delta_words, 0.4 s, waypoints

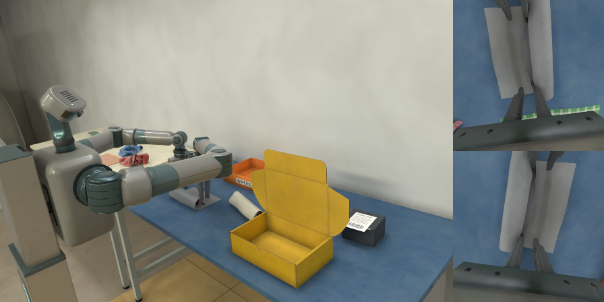R -185 715 1527, -8 99 -7, 74 11 67, 25. L -309 714 1666, -7 99 -7, -74 -10 -67, 24. Base. Camera 751, -3 31 95, 99 11 0

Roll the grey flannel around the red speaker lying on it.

R right 9 up 45 away 3 tipaway 0 open 8 L right 8 up 45 away 3 open 5 B500500500
